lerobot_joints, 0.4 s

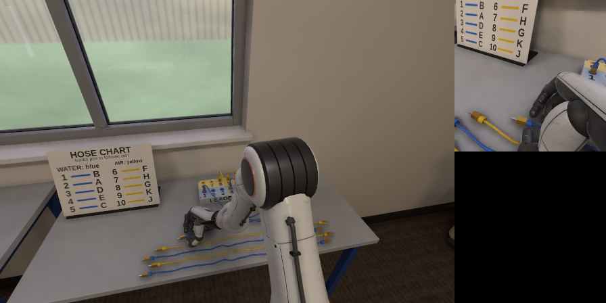R joints -5 29 127 103 38 -112, 568 214 2, -11 52 -84, 98 21 0, 10, tips 25 44 154, 25 89 157, 9 61 106, -14 57 94, -30 55 84. Torso joints 469. Base. Camera 29 141 774, 82 -15 -56, -18 -98 0
{"j1.pos": -4.6, "j2.pos": 28.9, "j3.pos": 126.6, "j4.pos": 103.0, "j5.pos": 38.3, "j6.pos": -112.1, "grip.pos": 7, "thumb_x.pos": 24.5, "thumb_y.pos": 44.1, "thumb_z.pos": 154.2, "index_x.pos": 24.7, "index_y.pos": 89.3, "index_z.pos": 156.6, "middle_x.pos": 9.0, "middle_y.pos": 61.2, "middle_z.pos": 105.5, "ring_x.pos": -14.1, "ring_y.pos": 57.0, "ring_z.pos": 93.8, "little_x.pos": -30.0, "little_y.pos": 55.4, "little_z.pos": 84.2, "t1.pos": 468.6, "forward.pos": 0.0, "left.pos": 0.0, "turn_left.pos": 0.0}

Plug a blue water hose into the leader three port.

{"j1.pos": -4.6, "j2.pos": 28.9, "j3.pos": 126.6, "j4.pos": 103.0, "j5.pos": 38.4, "j6.pos": -112.1, "grip.pos": 3, "thumb_x.pos": 24.5, "thumb_y.pos": 48.1, "thumb_z.pos": 154.2, "index_x.pos": 25.7, "index_y.pos": 84.3, "index_z.pos": 156.6, "middle_x.pos": 8.9, "middle_y.pos": 61.6, "middle_z.pos": 105.4, "ring_x.pos": -14.2, "ring_y.pos": 57.1, "ring_z.pos": 93.6, "little_x.pos": -29.6, "little_y.pos": 55.3, "little_z.pos": 84.2, "t1.pos": 468.6, "forward.pos": 0.0, "left.pos": 0.0, "turn_left.pos": 0.0}
